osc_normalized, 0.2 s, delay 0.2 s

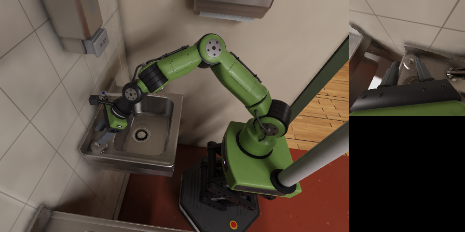R 611 105 966, 57 30 -77, 47 -88 0, 46. Camera 345 442 1538, 2 -63 -78, -99 -12 6

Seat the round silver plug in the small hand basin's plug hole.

[0.048, 0.003, -0.109, 0.000, 0.000, 0.000, 0.02]
